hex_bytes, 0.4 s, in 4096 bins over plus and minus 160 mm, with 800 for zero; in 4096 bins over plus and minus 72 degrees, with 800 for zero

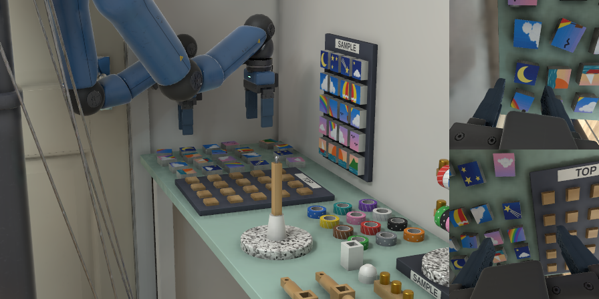R 81 423 1851, 0 100 0, 32 0 -95, 94. L -115 490 2029, 0 100 0, 21 0 -98, 56. Base. Camera 568, 0 26 96, 100 1 0

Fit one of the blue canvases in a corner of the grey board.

80080080080080080000081482286C800800800751800800800
